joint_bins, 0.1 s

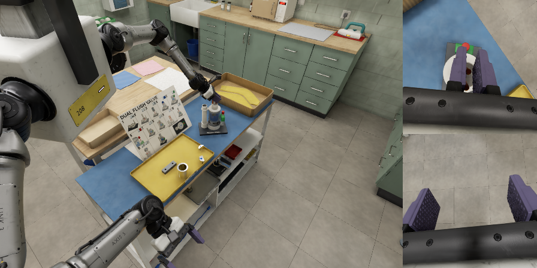R joints 56 57 -99 120 -2 -84 -69, 472 -312 324, 75 -34 -57, -41 -91 0, 94. L joints 27 79 -74 92 -4 -24 -77, 433 591 243, 68 20 -71, 28 -96 0, 13. Torso joints 612. Base. Camera 552 -516 1012, -14 71 -69, 98 19 0

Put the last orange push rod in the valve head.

128 128 128 128 128 128 128 255 128 128 128 128 128 128 128 48 128 128 128 128
